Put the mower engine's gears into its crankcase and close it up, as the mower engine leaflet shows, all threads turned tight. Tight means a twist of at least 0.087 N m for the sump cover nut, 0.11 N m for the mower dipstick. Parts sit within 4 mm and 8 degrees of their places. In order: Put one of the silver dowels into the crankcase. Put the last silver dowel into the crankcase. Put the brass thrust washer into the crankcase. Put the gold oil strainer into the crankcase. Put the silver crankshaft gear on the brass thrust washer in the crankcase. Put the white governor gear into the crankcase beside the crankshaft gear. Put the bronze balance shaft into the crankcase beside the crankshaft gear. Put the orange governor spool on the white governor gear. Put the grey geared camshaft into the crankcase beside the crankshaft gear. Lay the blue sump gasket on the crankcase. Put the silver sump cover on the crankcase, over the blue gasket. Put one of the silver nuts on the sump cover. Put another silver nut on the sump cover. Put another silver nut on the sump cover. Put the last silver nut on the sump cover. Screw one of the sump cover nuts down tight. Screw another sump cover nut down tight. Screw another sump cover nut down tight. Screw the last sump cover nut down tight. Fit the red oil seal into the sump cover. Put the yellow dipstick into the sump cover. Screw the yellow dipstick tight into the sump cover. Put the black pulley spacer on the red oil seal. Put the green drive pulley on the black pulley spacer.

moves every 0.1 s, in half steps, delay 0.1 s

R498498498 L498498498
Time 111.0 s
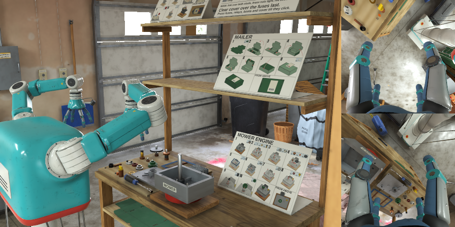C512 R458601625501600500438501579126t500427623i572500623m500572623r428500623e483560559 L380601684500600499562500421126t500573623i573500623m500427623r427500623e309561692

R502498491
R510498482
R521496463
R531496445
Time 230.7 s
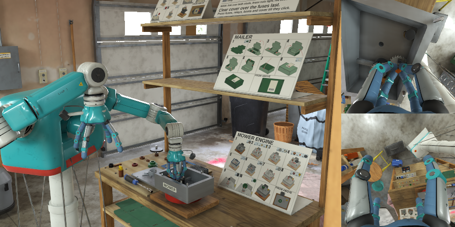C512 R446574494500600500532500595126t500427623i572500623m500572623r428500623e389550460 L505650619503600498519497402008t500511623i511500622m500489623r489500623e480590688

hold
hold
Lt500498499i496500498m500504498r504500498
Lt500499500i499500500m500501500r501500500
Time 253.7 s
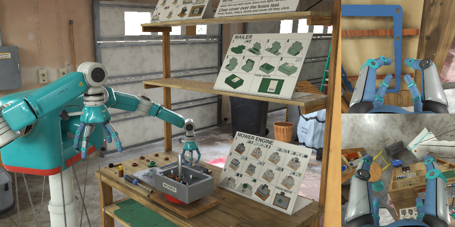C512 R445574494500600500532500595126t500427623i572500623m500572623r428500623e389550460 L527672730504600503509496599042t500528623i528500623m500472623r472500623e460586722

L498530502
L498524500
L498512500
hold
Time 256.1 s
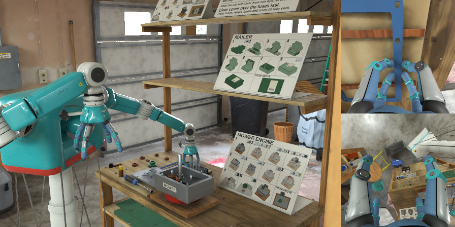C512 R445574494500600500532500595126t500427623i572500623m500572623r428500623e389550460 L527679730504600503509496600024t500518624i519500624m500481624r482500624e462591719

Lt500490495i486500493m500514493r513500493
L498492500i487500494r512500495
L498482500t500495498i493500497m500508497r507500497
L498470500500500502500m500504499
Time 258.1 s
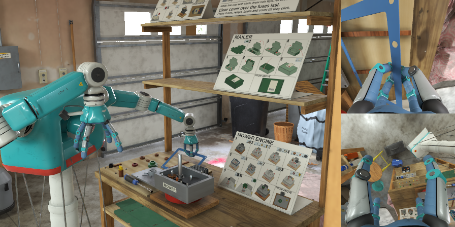C512 R445574494500600500532500595126t500427623i572500623m500572623r428500623e389550460 L528663731506600506509494599000t500505623i508500620m500493620r493500623e459580725

L506460509513500483500m500500503
L506458509515500483500t500497499i497500501m500503501
L508458509517498482500i495500500m500505500
L508460509514498481500m500506500
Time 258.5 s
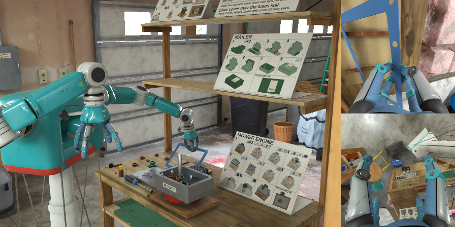C512 R445574494500600500532500595126t500427623i572500623m500572623r428500623e389550460 L530654733518597517507482598001t500506624i510500624m500492624r492500625e455573730

L508460509514500481500i493500499m500505499
L503462505514500481500t500494497i493500496m500507496r510500495
L500466502514500481500t500490495i488500493m500512492r516500492
L498474502513498483500t500487493i484500490m500516490r520500489
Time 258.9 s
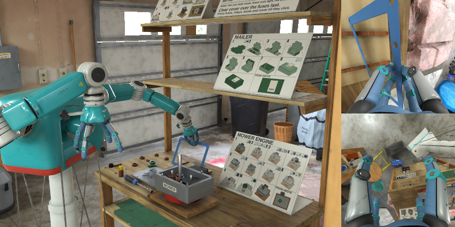C512 R445574494500600500532500595126t500427623i572500623m500572623r428500623e389550460 L532646735532591528503470595000t500506624i508500624m500494624r492500625e452567733

L498478500511498485500r519500489
L498482500510500488500i485500491
L498488500508500490500
L498492500507500493500
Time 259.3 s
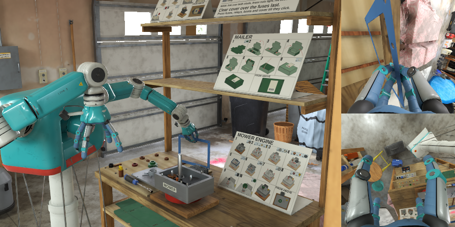C512 R445574494500600500532500595126t500427623i572500623m500572623r428500623e389550460 L532642735541584535499462592000t500505624i507500624m500494624r493500625e449563735

L498494500
L498496500502500498500t500489494i486500492m500514492r517500490
Lt500495497i494500497m500506496r509500495
Li495500497
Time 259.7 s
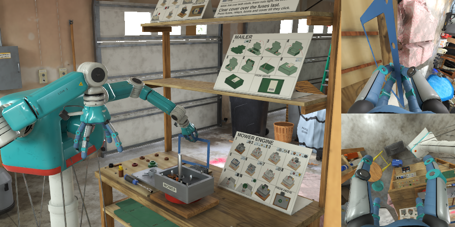C512 R445574494500600500532500595126t500427623i572500623m500572623r428500623e389550460 L532641735543582538498459591000t500505624i507500624m500494624r493500625e449563735

Li494500497m500507496
Lt500490494i488500493m500512493r515500491
Lt500488493i484500491m500516491r519500489
Lt500488493
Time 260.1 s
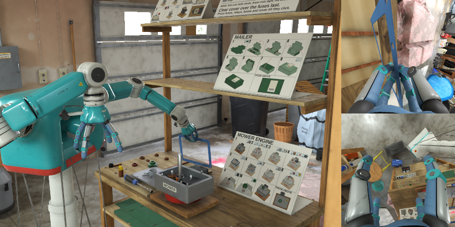C512 R445574494500600500532500595126t500427623i572500623m500572623r428500623e389550460 L532641735543582538498459591000t500505624i508500624m500494624r493500625e449563735

Li485500491m500515491
hold
Li486500491r518500489
Lt500495497i495500497m500506497r509500495
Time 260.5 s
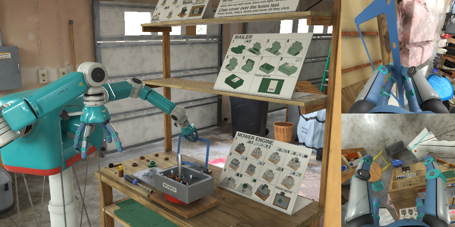C512 R445574494500600500532500595126t500427623i572500623m500572623r428500623e389550460 L532641735543582538498459591000t500505624i507500623m500494624r493500625e449563735

Lt500492495i490500494m500510494r514500492
L503496505502502502500t500488493i486500492m500515491r518500489
L511498512503506504500i485500492r519500489
L515500515505508503500i485500492
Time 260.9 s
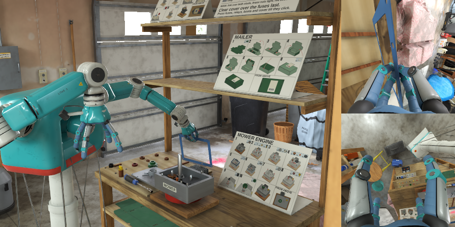C512 R445574494500600500532500595126t500427623i572500623m500572623r428500623e389550460 L533641736543582538499458591000t500505624i508500623m500494624r493500625e449563735

L515502515505508503500
L508508509503506504500
L498514500502504502500
L486508493500502500500
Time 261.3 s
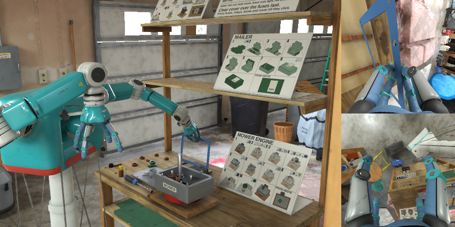C512 R445574494500600500532500595126t500427623i572500623m500572623r428500623e389550460 L536643738543582538505456590000t500505624i507500623m500494624r493500625e450565734

L476500484498500502500
L469492478495500507500
L464492473492500510500
L461496469490500510500
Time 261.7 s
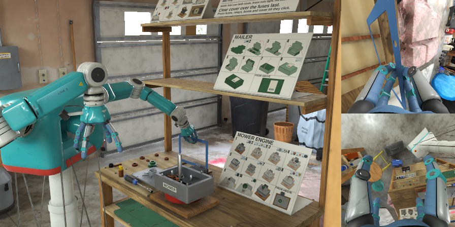C512 R445574494500600500532500595126t500427623i572500623m500572623r428500623e389550460 L530644734540584535507459591000t500505624i507500623m500494624r493500625e449564735

L456500466488498513500
L454506465487498515500t500494498i493500497m500507497r510500495
L452510463485498517500t500495497i494500497m500506497r509500495
L452518463483496518500i494500497
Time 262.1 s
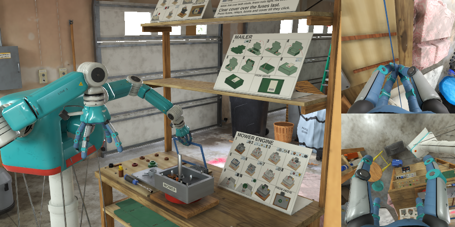C512 R445574494500600500532500595126t500427623i572500623m500572623r428500623e389550460 L521645726531591528510468594000t500505624i508500624m500494624r493500625e447560736

L454522465482496520500m500506496r509500495
L456528466482496520500
L459534468483496518500
L461540469483496518500t500493496i492500495m500508495r511500494
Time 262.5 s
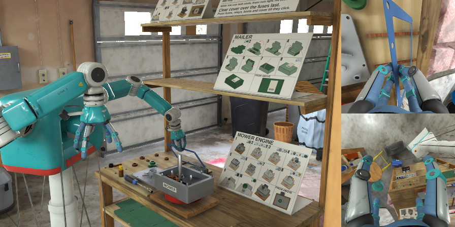C512 R445574494500600500532500595126t500427623i572500623m500572623r428500623e389550460 L511651718517597516510482598000t500505624i508500624m500494624r492500625e446560736

L466544472485496517500t500490494i487500492m500513492r516500490
L474548481487496515500t500488493i485500491m500515491r519500490
L483552487487496515500r519500490e513534491
L491552494490496512500t500488494r520500490
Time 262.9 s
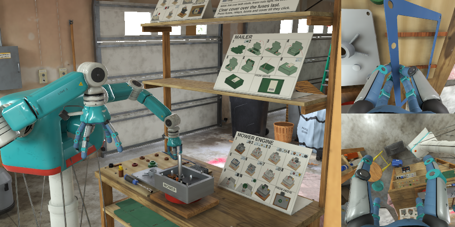C512 R445574494500600500532500595126t500427623i572500623m500572623r428500623e389550460 L504661712505600505508495600000t500505624i508500623m500494623r493500625e447566736

L493548497493498507500
L494542499
L496538499
L498532498t500488493
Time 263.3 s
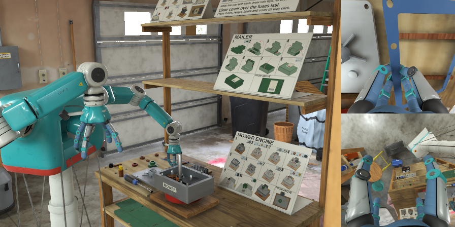C512 R445574494500600500532500595126t500427623i572500623m500572623r428500623e389550460 L503672711500600501507499600000t500505624i508500623m500494623r493500626e450574734

L500526500500500500500
L498518500i486500492
L498512502
hold
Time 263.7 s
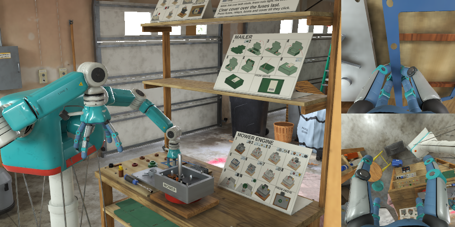C512 R445574494500600500532500595126t500427623i572500623m500572623r428500623e389550460 L503678711500600500507500600000t500505624i508500623m500494623r493500626e450579732

L498500500
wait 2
Lt500493496i492500496m500508496r511500494
Lt500499500i499500500m500501500r501500500
Lt500501500i501500500m500499500r498500499
Lt500503500i502500500m500498500r497500499
Lt500503499i503500499m500497499r496500498
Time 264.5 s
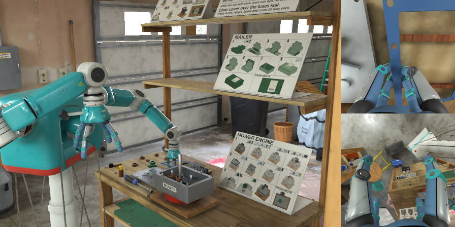C512 R445574494500600500532500595126t500427623i572500623m500572623r428500623e389550460 L502678711500600501507499600001t500507625i510500624m500493624r492500626e450579732

Lt500507499i506500499m500493499r493500498
Lt500514499i514500499m500485499r485500498
Lt500517499i519500500m500481500r482500499
Lt500515499i514500500
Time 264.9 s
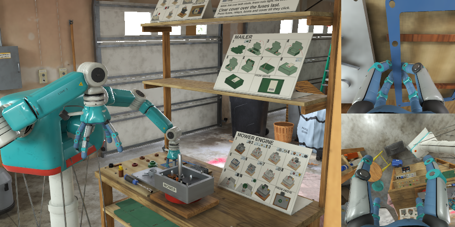C512 R445574494500600500532500595126t500427623i572500623m500572623r428500623e389550460 L503679711500600501507499600018t500516624i517500623m500485622r483500623e450579732

Lt500509500m500491501r492500500
Li502500500
Lt500501500
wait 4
L500498500496498503500
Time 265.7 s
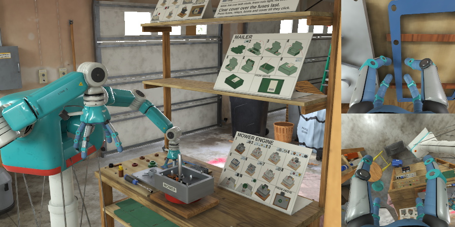C512 R445574494500600500532500595126t500427623i572500623m500572623r428500623e389550460 L503678711500600501507499600041t500528623i528500623m500473623r473500623e450579732

L502498500493494507500
L502498500493492507500
L502498498493494506500
hold
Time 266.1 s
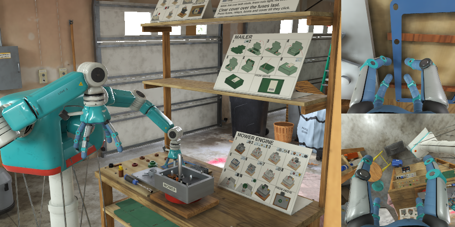C512 R445574494500600500532500595126t500427623i572500623m500572623r428500623e389550460 L503679711496600497503503600041t500528623i528500623m500473623r473500623e451580732

hold
hold
Lt500495500i495500500m500506500r505500500
hold
Lr505500500
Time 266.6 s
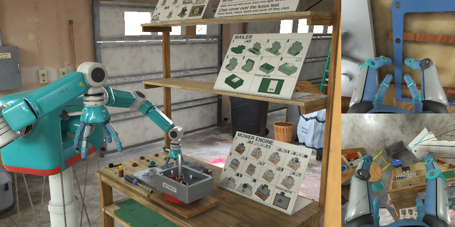C512 R445574494500600500532500595126t500427623i572500623m500572623r428500623e389550460 L503679711495600495502505600040t500527623i527500623m500473623r473500623e451581731

Lt500495500i495500500m500506500r506500500
Lt500495500i495500500m500506500r506500500
Lm500506500r506500500
Lt500495500i495500500m500506500r506500500
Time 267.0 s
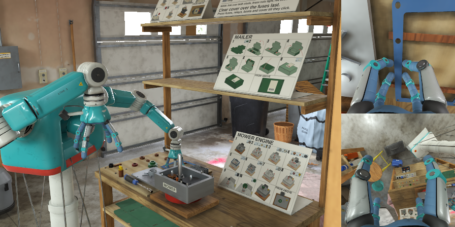C512 R445574494500600500532500595126t500427623i572500623m500572623r428500623e389550460 L503679711495600495502505600027t500520623i521500623m500480624r479500624e451581731

Lt500501500i497500500m500501499r501500499
Lt500493497i490500496m500512494r511500495
L498498500t500486493i480500489m500522487r521500488
Lt500480489i474500483m500528482r528500482
Lt500482490i476500485r527500483
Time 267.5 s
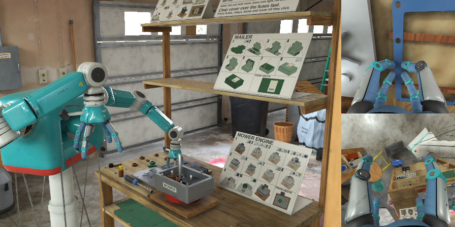C512 R445574494500600500532500595126t500427623i572500623m500572623r428500623e389550460 L503678711495600495502505600019t500517623i516500622m500484622r483500623e451581731

L498500500500500502500i481500488m500522487
Lm500520488r523500486
Lt500492495r514500491
L498498500t500493496i486500492m500514491r515500491
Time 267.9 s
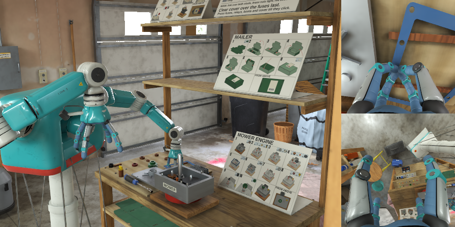C512 R445574494500600500532500595126t500427623i572500623m500572623r428500623e389550460 L503678711494600495502505600000t500507618i507500617m500495617r494500617e451581731

Lt500507506i507500506m500493506r493500506
Lt500505506i505500506m500494506r495500506
Lt500503504i504500505m500496505r497500504
Lt500498501i501500503m500498503r502500501
Lt500495500i500500503m500500503r505500500
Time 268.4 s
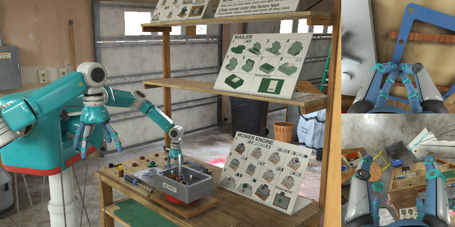C512 R445574494501600500532500595126t500427623i572500623m500572623r428500623e389550460 L503677711495600495502505600005t500512623i508500620m500493620r489500623e451580731

Lt500495500i499500502m500501502
Lt500495500i499500502m500501502r505500500
Lt500494499i497500501m500503501r506500499
L494500501500500500500t500495499m500503501r506500499
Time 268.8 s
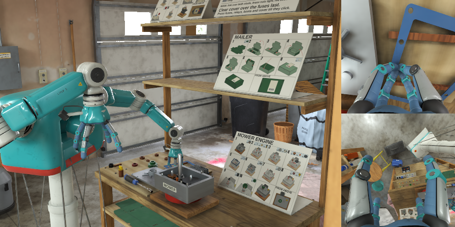C512 R445574494501600500532500595126t500427623i572500623m500572623r428500623e389550460 L503677711495600495502505600001t500508624i508500622m500494622r491500624e451580731

L494480501504500497500i496500500
L496476501i497500498m500503498r507500496
Lt500493497i493500496m500507496r511500495
Li493500496m500508496
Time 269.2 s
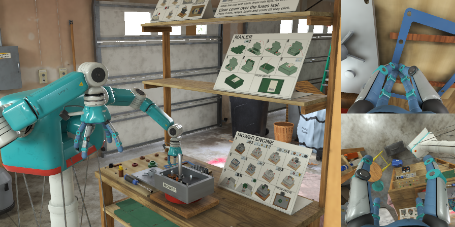C512 R446574494500600500532500595126t500427623i572500623m500572623r428500623e389550460 L503674711496600497502503600000t500507625i508500624m500494625r492500625e451577733

Lm500507496r510500495
L500496500
L498482500502500498500
L498468500505500495500
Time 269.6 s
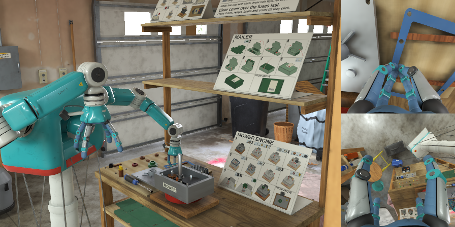C512 R446574494500600500532500595126t500427623i572500623m500572623r428500623e389550460 L503674711496600497502503600000t500506625i508500624m500494624r492500625e451577733

L498466500505500495500i494500497r509500495
L498470500503500495500t500494496
L498482500m500506496
L498492500
